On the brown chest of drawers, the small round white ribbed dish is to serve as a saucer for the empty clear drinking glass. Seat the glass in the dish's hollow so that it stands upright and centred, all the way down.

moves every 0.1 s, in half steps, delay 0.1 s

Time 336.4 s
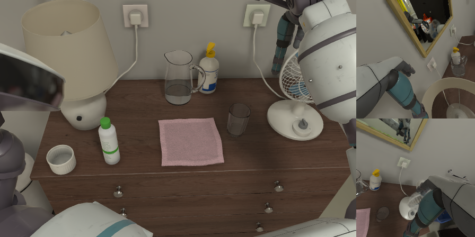C546 R572614426500600501549499587119t521486652i530630654m506630655e592620309 L423590477501600501451501413119t522514652i530370654m506370654e318602427

hold
R492504503500496500500t500503501i500497501m500496500
R480512508499490497500t500507501i500493501m500493500
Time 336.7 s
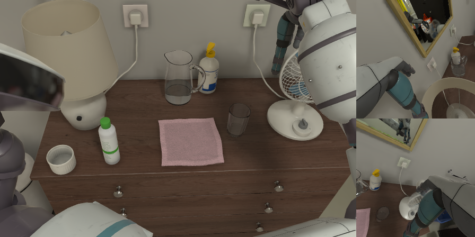C546 R572614426500600501549499587119t521487652i530629654m506630655e592620309 L423590477501600501451501413119t522514652i530370654m506370654e318602427

R462528517498482495500t500510501i500490501m500490500
R447544525497478492500t500511500i500490500m500489500
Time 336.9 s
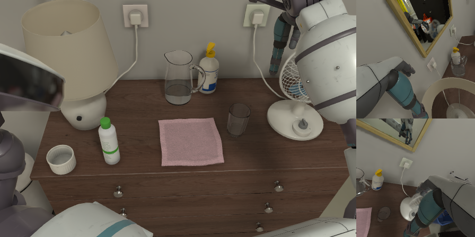C546 R570615427501600500545499589112t521492653i530623655m506625654e592620310 L423590477501600501451501413119t522514652i530370654m506370654e318602427

R440564531497476492500t500510500i500491500m500489500
R438582534497474492500t500505501i500498500m500498500
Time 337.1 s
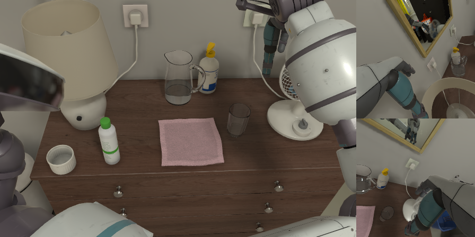C546 R564620429504600499537499593098t521499653i530617655m506618654e591622312 L423590477501600501451501413119t522514652i530370654m506370654e318602427

R453598532498472490500t500516501i500490501m500494500
R472606529498470490500t500502500i500499500m500498500
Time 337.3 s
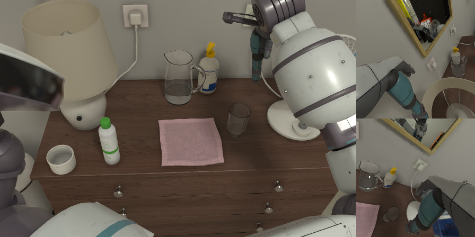C546 R558629433508600499528499596092t522502654i530615655m506615654e590626314 L423590477501600501451501413119t522514652i530370654m506370654e319602427

R488610521497470492500t500504500i500498500
R496610516499472493500t501513499i500491500m500494500
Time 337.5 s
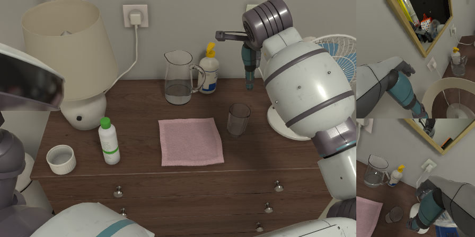C546 R556640436512599499518499598083t521508654i530611655m506612654e589630314 L423590477501600501451501413119t522514652i530370654m506370654e319602427

R500600513499476493500t500496499i500501499m500501500
R500586509498478495500m500501500
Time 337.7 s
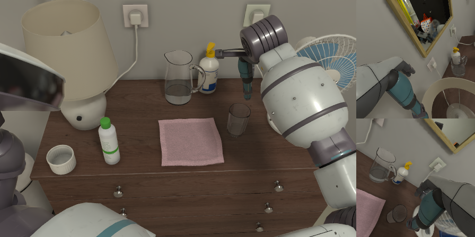C546 R556651437514599499508499600072t522515654i530606655m506609655e589635313 L422590477501600501451501413119t522514652i530370654m506370654e318602427

R500562504500484496500m500503500
R500544500501490498500i500502500
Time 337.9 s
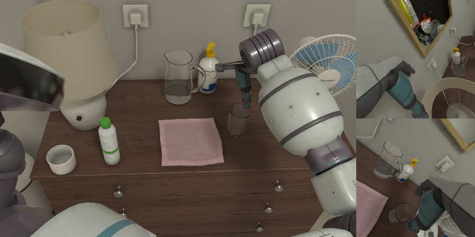C546 R556659438516599500501500600085t521506653i530611654m506612655e588638311 L423590477501600501451501413119t522514652i530370654m506370654e318602427

R500526500501496498500
hold
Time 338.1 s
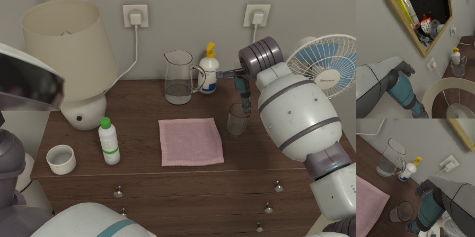C546 R556663438517599500498500600088t521504653i530612654m506612655e588640310 L423590477501600501451501413119t522514652i530370654m506370654e318602427

hold
hold
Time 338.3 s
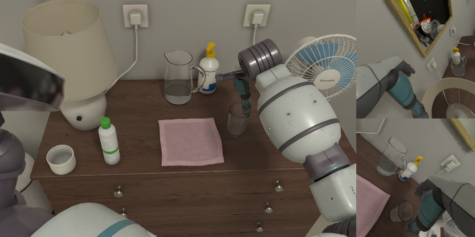C546 R556664438518598500498500600088t521504653i530612655m506612655e588641309 L423590477501600501451501413119t522514652i530370654m506370654e318602427

hold
R501514498
R501530498
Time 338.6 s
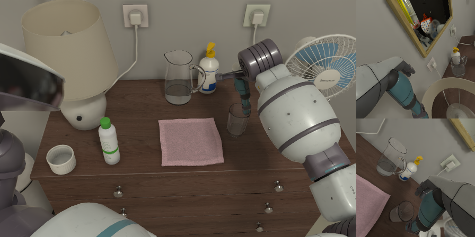C546 R556664438518598500498500600088t521504653i530612655m506612655e588641309 L423590477501600501451501413119t522514652i530370654m506370654e318602427

R499550497
R498560499
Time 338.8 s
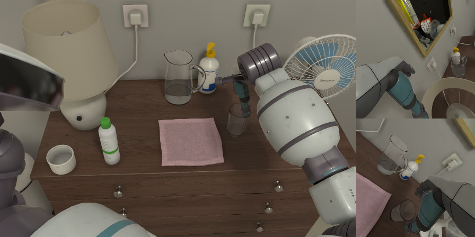C546 R556668438517598500498500600088t521504653i530612655m506612655e588642309 L422590477501600501451501413119t522514652i530370654m506370654e318602427

R500566500
R500562500
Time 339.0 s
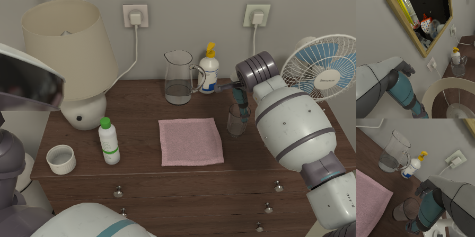C546 R556674438517598500498500600088t521504653i530612655m506612655e588644307 L423590477501600501451501413119t522514652i530370654m506370654e318602427

R501546498
R498532499
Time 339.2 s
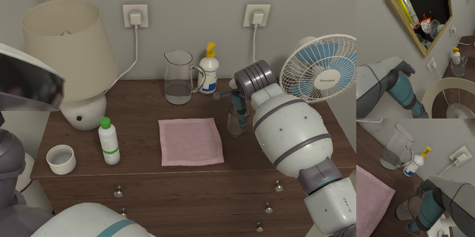C546 R556680438517598500498500600088t521504653i530612655m506612655e587647306 L423590477501600501451501413119t522514652i530370654m506370654e318602427

R500514500
R500506500
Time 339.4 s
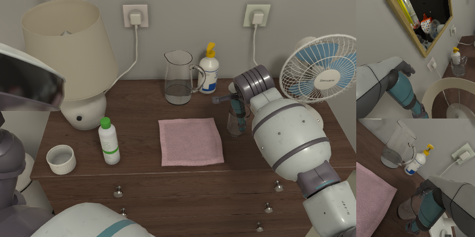C546 R556683438517598500498500600088t521504653i530612655m506612655e587648306 L423590477501600501451501413119t522514652i530370654m506370654e318602427

hold
hold
Rt500505500i500497500m500497500
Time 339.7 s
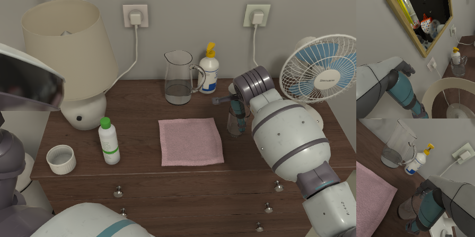C546 R556683438518598500498500600088t521504653i530612655m506612655e587649305 L423590477501600501451501413119t522514652i530370654m506370654e318602427

Rt500509500i500493500m500493500
Rt500511500i500490500m500490500
Rt500511500i500489500m500489500
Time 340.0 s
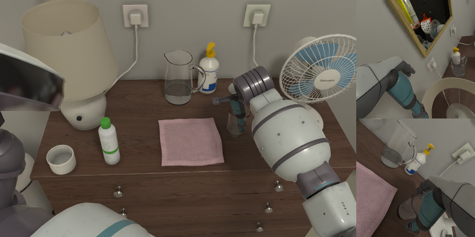C546 R556683438518598500498500600080t521508653i530609655m506609655e587649305 L423590477501600501451501413119t522514652i530370654m506370654e318602427

Rt500511500i500489500m500489500
Rt500498500i500489500m500489500
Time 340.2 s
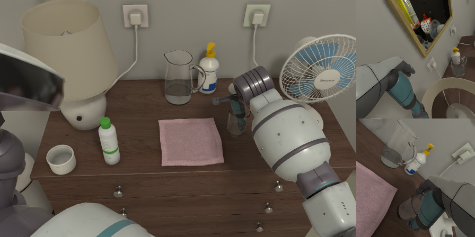C546 R556683438518598500498500600067t521515653i530602655m506602655e587649305 L423590477501600501451501413119t522514652i530370654m506370654e318602427

Rt500498500i500499500m500498500
Rt501512499i500494499m500500499
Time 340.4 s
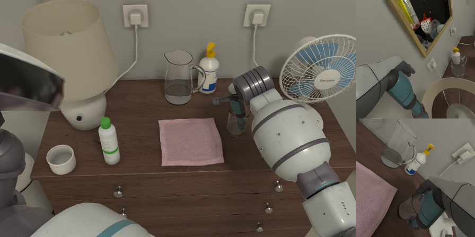C546 R556683438518598500498500600061t521516653i530598655m506596655e587648305 L423590477501600501451501413119t522514652i530370654m506370654e318602427

Rt502528496i500489498m500498498
Rt503534494i500482497m500492498
